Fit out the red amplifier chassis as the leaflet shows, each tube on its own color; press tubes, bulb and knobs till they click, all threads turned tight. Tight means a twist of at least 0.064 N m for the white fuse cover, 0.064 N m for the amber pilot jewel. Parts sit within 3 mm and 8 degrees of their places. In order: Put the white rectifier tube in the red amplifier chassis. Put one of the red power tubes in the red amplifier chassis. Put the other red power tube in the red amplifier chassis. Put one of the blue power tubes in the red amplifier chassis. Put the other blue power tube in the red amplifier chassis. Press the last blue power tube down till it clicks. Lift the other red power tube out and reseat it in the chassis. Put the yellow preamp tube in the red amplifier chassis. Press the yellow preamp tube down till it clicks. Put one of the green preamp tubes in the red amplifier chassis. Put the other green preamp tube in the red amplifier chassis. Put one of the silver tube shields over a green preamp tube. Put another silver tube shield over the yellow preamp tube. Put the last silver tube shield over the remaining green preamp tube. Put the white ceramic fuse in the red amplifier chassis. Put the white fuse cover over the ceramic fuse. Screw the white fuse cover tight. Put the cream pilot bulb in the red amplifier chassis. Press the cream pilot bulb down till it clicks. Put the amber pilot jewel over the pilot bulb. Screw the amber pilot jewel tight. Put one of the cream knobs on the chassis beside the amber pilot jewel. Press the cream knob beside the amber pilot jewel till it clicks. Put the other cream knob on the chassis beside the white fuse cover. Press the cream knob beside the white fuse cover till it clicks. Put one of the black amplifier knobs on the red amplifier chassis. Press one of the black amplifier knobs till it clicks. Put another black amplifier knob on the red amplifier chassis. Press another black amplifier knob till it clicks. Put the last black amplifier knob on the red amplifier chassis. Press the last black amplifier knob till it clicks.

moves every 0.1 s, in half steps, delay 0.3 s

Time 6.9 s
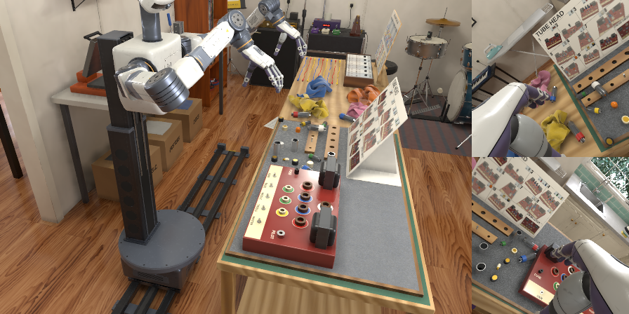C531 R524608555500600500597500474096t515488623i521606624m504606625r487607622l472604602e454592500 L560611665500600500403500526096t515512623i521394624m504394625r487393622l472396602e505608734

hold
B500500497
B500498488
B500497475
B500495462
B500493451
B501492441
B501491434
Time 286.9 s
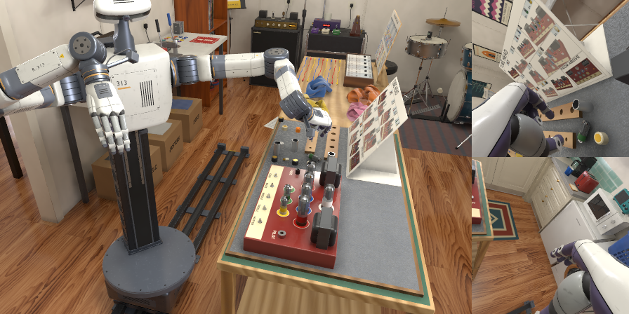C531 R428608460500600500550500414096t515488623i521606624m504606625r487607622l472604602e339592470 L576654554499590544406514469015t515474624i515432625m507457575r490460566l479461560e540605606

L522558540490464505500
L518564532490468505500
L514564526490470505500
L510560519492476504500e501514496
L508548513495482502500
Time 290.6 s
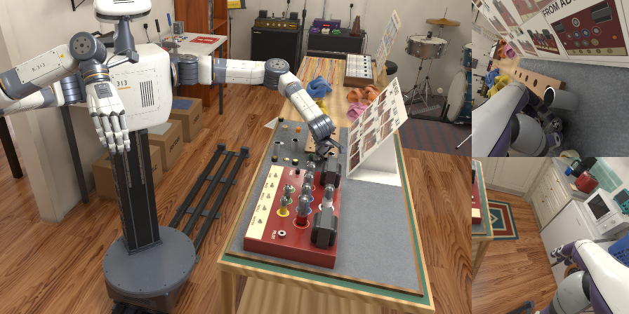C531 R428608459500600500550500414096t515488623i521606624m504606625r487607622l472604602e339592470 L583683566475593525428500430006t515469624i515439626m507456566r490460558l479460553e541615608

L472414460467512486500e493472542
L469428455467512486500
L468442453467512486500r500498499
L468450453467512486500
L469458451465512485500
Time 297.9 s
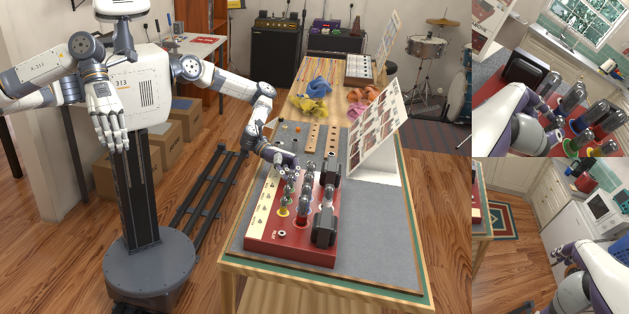C531 R427608460500600500550500414096t515488623i521606624m504606625r487607622l472604602e339592470 L546667504509533406400500491005t521467624i517439625m506455563r490457556l478458551e531646626

hold
hold
L503502499500500500500
hold
Lt503462480
hold
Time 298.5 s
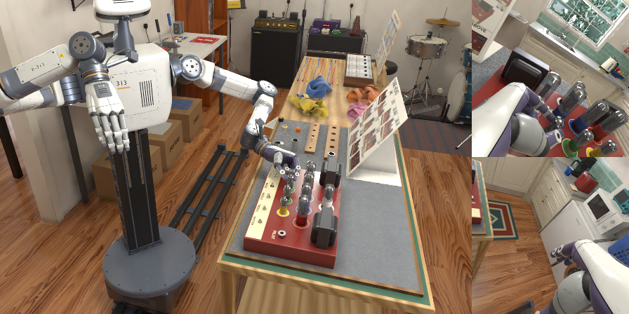C531 R428608460500600500550500413096t515488623i521606624m504606625r487607622l472604602e339592470 L546666504508534406400500491005t519467624i516439625m506455563r490457556l478458551e532645626

L500500500
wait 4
L501502498t501477492i504523491
L501506498501500503500t500498499i500502499
L501506498t500502500i499498500e496510501
Lt499503500i499496500
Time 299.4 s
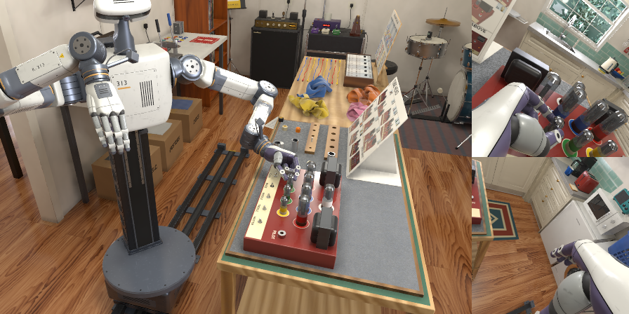C531 R428608460500600500550500414096t515488623i521606624m504606625r487607622l472604602e339592470 L546666504508534406400500491005t519467624i516439625m506455563r490457556l478458551e532645626

Lt498507500i499494500m500500502r500501502l500501501
Lt496507500i498494499m500501506r500502503l500502504
Lt496504501i498497500m500502507r500503504l501503504
Lm500501507r500501506l501501505
Lt499499500m500500505r500501505
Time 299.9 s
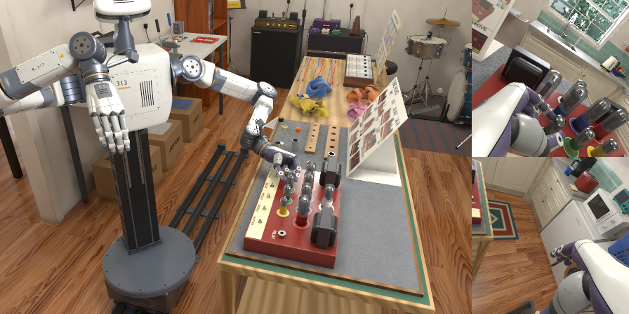C531 R428608459500600500550500414096t515488623i521606624m504606625r487607622l472604602e339592470 L546667503508535407400499491012t519472624i517434626m506455563r490457557l478458551e531646626

Lm500499503r500500504l500500503
Lm500499502e495510502
Lr500500502l500500502
L499500502e492514504
Ll500500501e492514504
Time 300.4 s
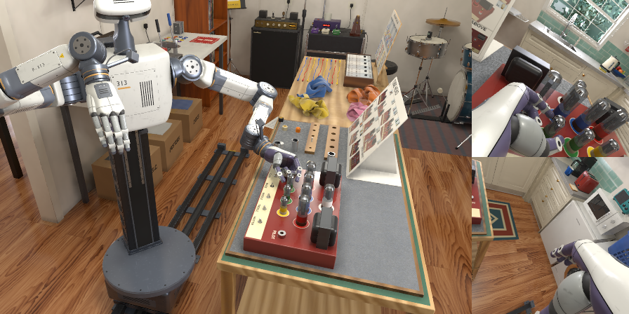C531 R428608460500600500550500414096t515488623i521606624m504606625r487607622l472604602e339592470 L546667503508535407400499491016t515475624i515430626m506457573r490460564l479460557e531646626

hold
Le493512502
L500488500e492514504
L500466500e497504501
L500438500
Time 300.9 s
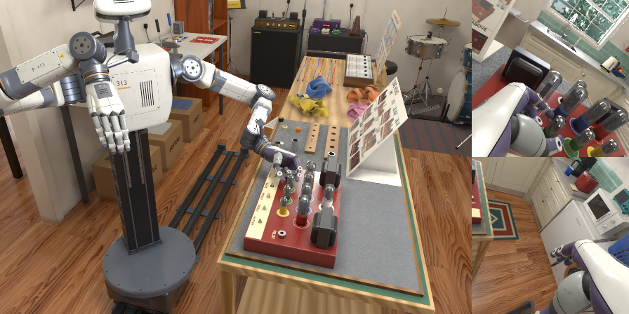C531 R428608460500600500550500414096t515488623i521606624m504606625r487607622l472604602e339592470 L546667504508535407400499491017t515475624i515431626m506456574r490460566l478461559e529649627

L502414501
L507414509508500501500
L523434525521500501500
L536460542531500503500
L546476555537502503500
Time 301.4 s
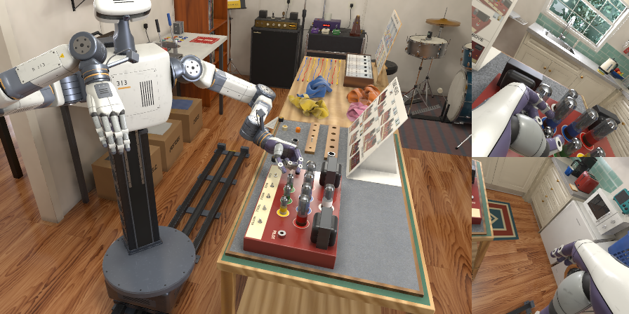C531 R428608460500600500550500414096t515488623i521606624m504606625r487607622l472604602e339592470 L546656504508535407400499491017t515475624i515431626m506456574r490460566l478461560e530648627

L553484561539502503500
L556490562539500503500
L556496564539500503500
L556500564539500503500
L558502565537500503500
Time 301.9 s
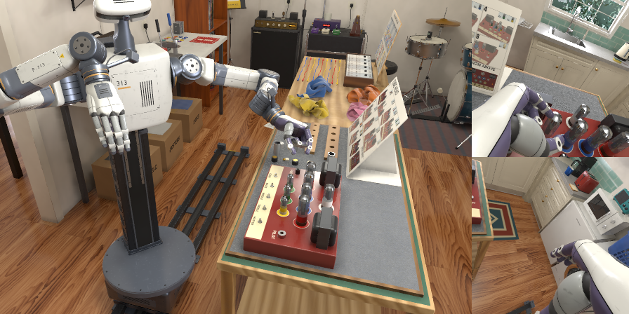C531 R428608460500600500550500414096t515488623i521606624m504606625r487607622l472604602e339592470 L555646515507558418400499491017t515475624i515431626m506456574r490460566l478461560e534630633

L559508566537500503500
L559512566539500503500
L558518563539500503500
L558522563539500503500
L556530562539500503500
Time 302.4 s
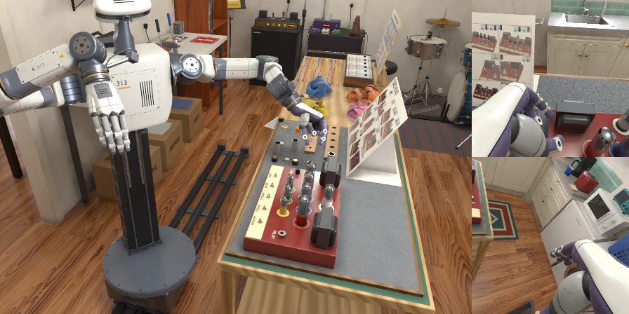C531 R428608460500600500550500414096t515488623i521606624m504606625r487607622l472604602e339592470 L570647532505581442400500491017t515475624i515431626m506456574r490460566l478461560e534619640

L555536560539500503500
L555548560540500501500
L551556554538500501500
L541564544532500501500
L530564534525500502500
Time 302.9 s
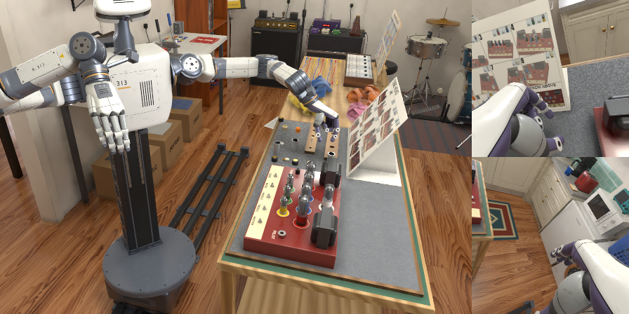C531 R428608460500600500550500414096t515488623i521606624m504606625r487607622l472604602e339592470 L584654549502596472400499491017t515475624i515431626m506456574r490460566l478461560e534618640

L520554522519500500500
L511538510513500500500
L505520504
hold
hold
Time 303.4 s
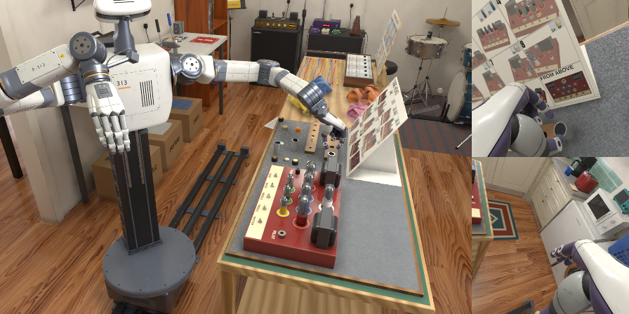C531 R428608460500600500550500414096t515488623i521606624m504606625r487607622l472604602e339592470 L594669560500600497400500492017t515475624i515431626m506456574r490460566l478461560e534623636

hold
Lt500505500i500496500
hold
hold
hold
L498506499
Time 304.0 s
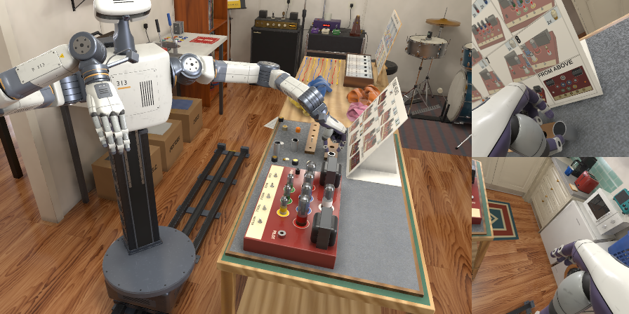C531 R428608460500600500550500414096t515488623i521606624m504606625r487607622l472604602e339592470 L594671561500600500400500492020t515477624i515428626m506456574r490460566l478461560e535625636

L498518499
L498528499501498498500
L500530500
L500524500500500500500
hold
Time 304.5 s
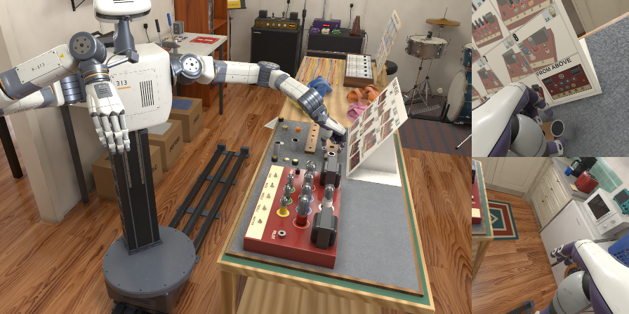C531 R428608460500600500550500414096t515488623i521606624m504606625r487607622l472604602e339592470 L594673561500600500400500491023t515480624i515427626m506456574r490460566l478461560e535625636

hold
hold
Lt500495500i500506500
hold
Lt500495500i500506500
Lt500496500i500506500
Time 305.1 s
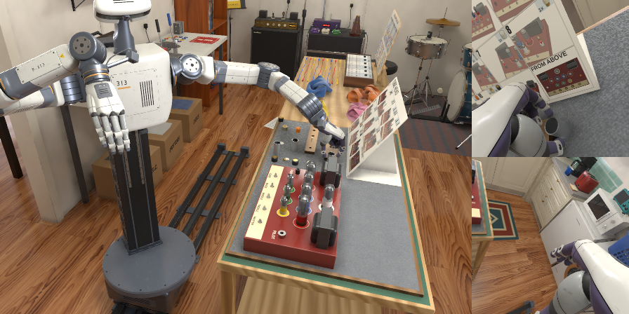C531 R428608460500600500550500414096t515488623i521606624m504606625r487607622l472604602e339592470 L594677561500600500400500491023t515480624i515427626m506456574r490460566l478461560e534626635

Lt500496500i500506500
Lt500501500i500502499
Lt500496499i501506498r500500499
Lt500491498i501509497m500500497r500500497l501500498
Lt501487497i502511497
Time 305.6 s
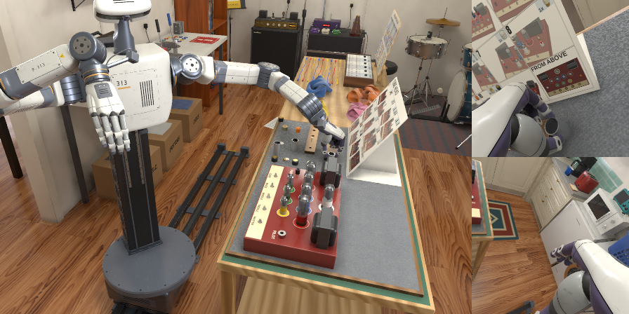C531 R428608460500600500550500414096t515488623i521606624m504606625r487607622l472604602e339592470 L594677561500600500400500491013t515474625i515435626m506456574r490460566l478461560e534626635

Lt501488497i501510497m500500497r500500497l501500497
L499490497i502511497m500500497r500500497
L497466497i501511497m500500497r500500497l500500498
L486440491500502500500m500500497r500500497l500500498
L468420482500504500500e504476499
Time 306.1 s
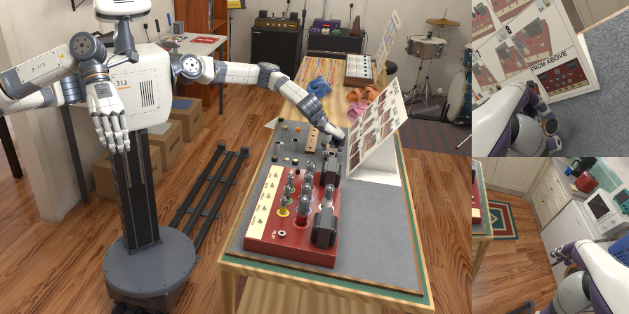C531 R428608460500600500550500414096t515488623i521606624m504606625r487607622l472604602e339592470 L594677561500600500400500491012t515473624i515436625m506456571r490460563l479461557e534626635

L445416474500508500500m500500497r500499497l500499498e503484497
L427422466500508500500e505490491
L414438461502510501500m500500497l500499498e506502483
L408446454500510500500m500499497r499499498l500499498e508512471
L406454449499510502500
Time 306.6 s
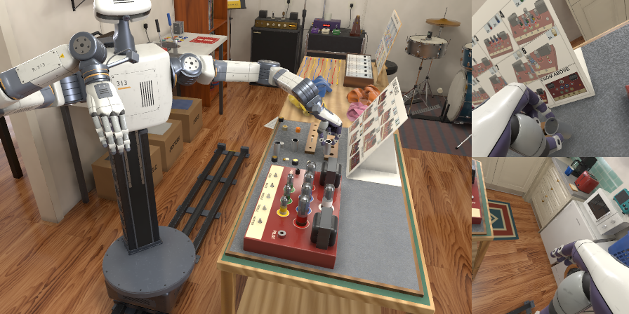C531 R428608460500600500550500414096t515488623i521606624m504606625r487607622l472604602e339592470 L586660557501600499400501495012t515473624i515436625m507456566r491459558l479460554e535623635

L408460444499510502500
L410466436501512503500r500498499
L414470425501514503500e511522409
L426476416502514501500e511500409
L441482405500514500500e509480408
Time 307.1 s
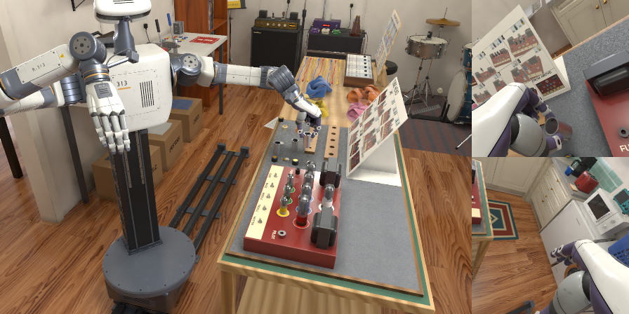C531 R428608460500600500550500414096t515488623i521606624m504606625r487607622l472604602e339592470 L563648545501600499400501503012t516473624i515436625m507455563r490458556l478459551e537626627

L455488395500514500500e506470405
L474494389499516502500e500472404
L490502392500516500500e494484411
L499510400500514500500e490498426
L502520422498512499500
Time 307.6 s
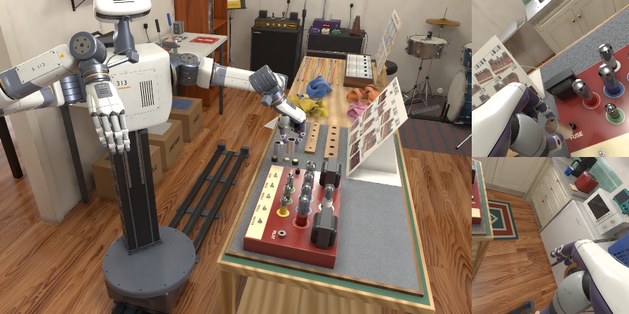C531 R428608460500600500550500414096t515488623i521606624m504606625r487607622l472604602e339592470 L548643522501600500401501515012t516473624i515436625m507455563r490457556l478459551e540625604

L500528453497508501500
L499528478
L498518493498502499500
hold
hold
